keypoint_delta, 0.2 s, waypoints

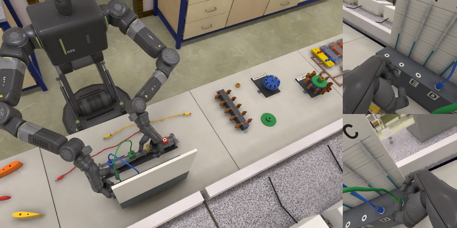R -133 986 264, 86 52 5, -2 12 -99, 13, tips 17 27 107, 18 67 108, 6 43 74, -10 40 66, -22 39 59. L -24 1010 386, -18 64 -74, -97 0 24, 13, tips 17 -28 106, 17 -67 108, 6 -43 74, -10 -40 66, -21 -39 59. Base. Camera 1120, 6 86 51, 100 -7 0

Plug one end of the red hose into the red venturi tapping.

R481489500497506498498505506t500503499i500497499m500500500r499500500l500500500 L500493508505505503496504504t500498500i500502499m500500499l500500500
